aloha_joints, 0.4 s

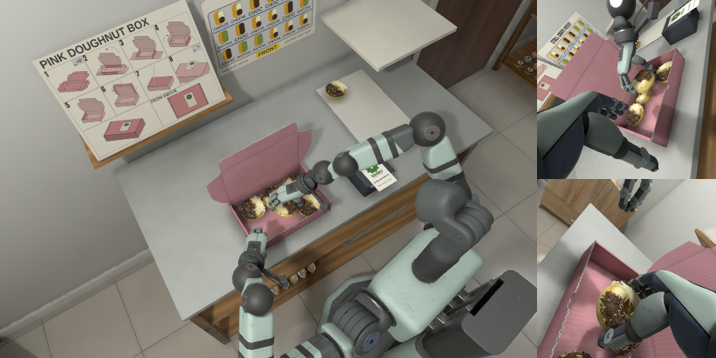R joints 137 10 60 102 25 -10 -38, 469 98 899, 6 8 -99, 57 82 10, 73, tips 11 -4 104, 17 81 105, 3 82 105, -11 81 102. L joints 154 81 70 125 69 -28 -73, 390 257 963, 13 -13 -98, -70 69 -18, 79, tips 13 7 104, 18 -84 106, 3 -85 106, -11 -86 102. Torso joints 540. Base. Camera 57 428 1987, 42 -28 -86, -65 -76 -7
[2.695, 1.411, 1.218, 2.184, 1.199, -0.494, -1.279, 0.97, 0.013, 0.007, 0.104, 0.018, -0.084, 0.106, 0.003, -0.085, 0.106, -0.011, -0.086, 0.102, 2.393, 0.167, 1.040, 1.789, 0.444, -0.170, -0.671, 0.90, 0.011, -0.004, 0.104, 0.017, 0.081, 0.105, 0.003, 0.082, 0.105, -0.011, 0.081, 0.102, 0.540, 0.000, 0.000, 0.000]

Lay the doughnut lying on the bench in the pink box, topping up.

[2.694, 1.410, 1.217, 2.182, 1.198, -0.494, -1.280, 0.97, 0.013, 0.006, 0.105, 0.018, -0.086, 0.105, 0.003, -0.084, 0.106, -0.011, -0.086, 0.102, 2.359, 0.162, 1.019, 1.826, 0.423, -0.108, -0.679, 0.87, 0.010, -0.002, 0.104, 0.017, 0.082, 0.105, 0.003, 0.081, 0.105, -0.011, 0.081, 0.102, 0.540, 0.000, 0.000, 0.000]
